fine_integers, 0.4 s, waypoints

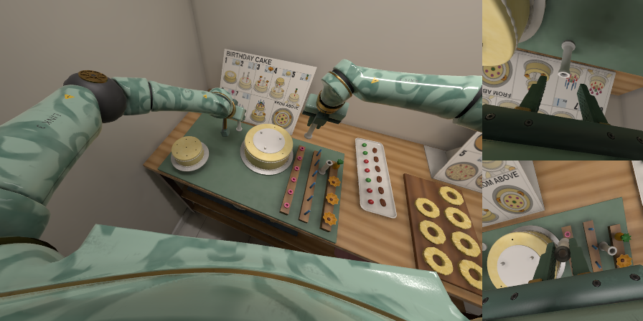R 559 -198 203, 33 -9 -94, -28 -96 -1, 22. L 649 95 125, 62 -17 -77, 27 96 0, 50. Base. Camera 112 9 615, 53 7 -84, 12 -99 0
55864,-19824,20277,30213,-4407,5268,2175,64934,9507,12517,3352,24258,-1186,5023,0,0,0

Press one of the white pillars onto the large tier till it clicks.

56810,-10829,18885,30236,-4384,5335,0,64934,9500,12528,3355,24255,-1191,5023,5,18,-2
